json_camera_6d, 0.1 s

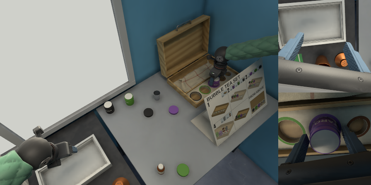R 476 -78 1149, 10 62 78, 72 -59 37, 67. L -295 239 710, -1 32 95, 95 -28 11, 81. Base. Camera 955, -10 -62 -78
{"right": {"position": [0.476, -0.078, 1.149], "rotation": [-0.685, -0.525, 0.505, 0.721, -0.588, 0.367], "gripper": 0.067}, "left": {"position": [-0.295, 0.239, 0.710], "rotation": [-0.303, -0.902, 0.307, 0.953, -0.284, 0.106], "gripper": 0.081}, "base": [0.000, 0.000, 0.000]}

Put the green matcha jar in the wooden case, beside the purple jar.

{"right": {"position": [0.472, -0.094, 1.128], "rotation": [-0.685, -0.525, 0.504, 0.721, -0.589, 0.366], "gripper": 0.067}, "left": {"position": [-0.295, 0.239, 0.710], "rotation": [-0.303, -0.902, 0.307, 0.953, -0.284, 0.106], "gripper": 0.081}, "base": [0.000, 0.000, 0.000]}
